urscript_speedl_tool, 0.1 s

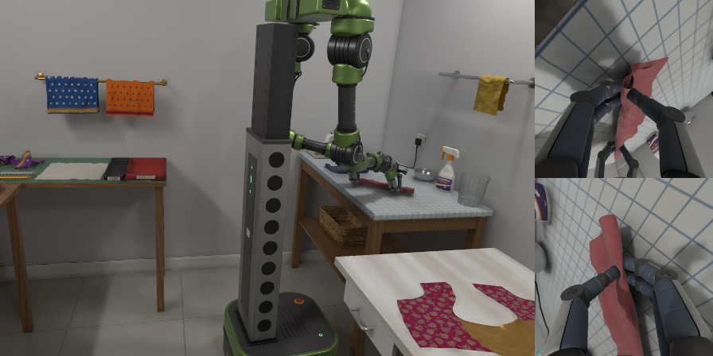R 676 598 1889, 51 83 23, -49 50 -71, 0, tips 0 -13 144, 12 4 145, -12 4 145. L 494 597 1983, 39 87 30, 41 -45 80, 0, tips 0 12 144, 12 -4 146, -12 -6 146. Base. Camera 1478, 2 30 96, 100 -6 0

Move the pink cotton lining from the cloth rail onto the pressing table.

speedl(in_tool([0.003, 0.012, -0.013, 0.00, 0.00, 0.00]), a=5) # right
rq_move(212) # right
set_thumb([0.000, -0.012, 0.003]) # right
set_index([0.000, 0.017, 0.002]) # right
set_middle([0.000, 0.015, 0.002]) # right
speedl(in_tool([0.000, -0.014, -0.012, 0.00, 0.00, 0.00]), a=5) # left
rq_move(211) # left
set_thumb([0.000, 0.016, 0.000]) # left
set_index([0.000, -0.021, 0.003]) # left
set_middle([0.000, -0.017, 0.002]) # left
set_base([0.000, 0.000, 0.00])
